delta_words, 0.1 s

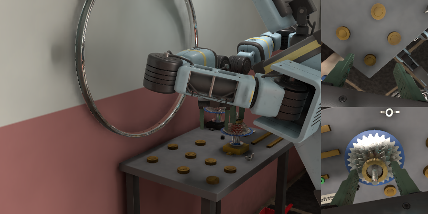R 292 485 1609, 0 100 0, -62 0 -79, 57. L 176 448 1396, -1 100 0, 99 1 -13, 70. Base. Camera 620, 0 26 97, 100 1 0

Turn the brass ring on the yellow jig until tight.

R right 2 up 8 away 3 tipleft 1 L right 0
